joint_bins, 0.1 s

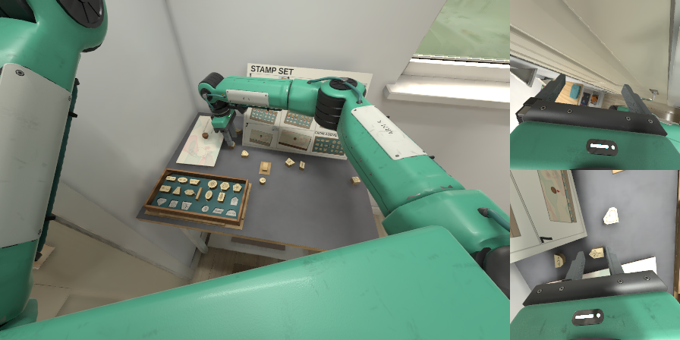R joints 87 9 -95 64 -92 94 -9, 680 -43 45, -9 -18 -98, -90 44 0, 41. L joints 118 -16 3 79 -141 -113 -74, 238 296 767, -39 76 -52, 68 -15 -72, 110. Torso joints 539. Base. Head -12 52. Camera 129 -16 543, 60 -13 -79, -21 -98 0

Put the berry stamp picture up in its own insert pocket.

126 128 129 126 129 127 126 95 128 128 128 128 128 128 128 255 128 128 128 128 128 128
